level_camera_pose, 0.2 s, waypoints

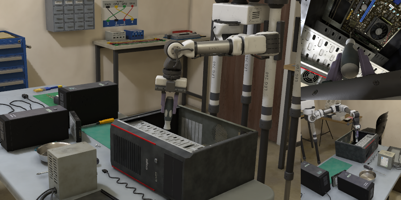R 74 493 1562, -6 100 -4, 99 6 -10, 31. Base. Camera 731, 0 28 96, 100 -1 0
R519623640494600496599506490031 B500500500

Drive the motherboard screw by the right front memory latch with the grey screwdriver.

R519623641494600496590507543022
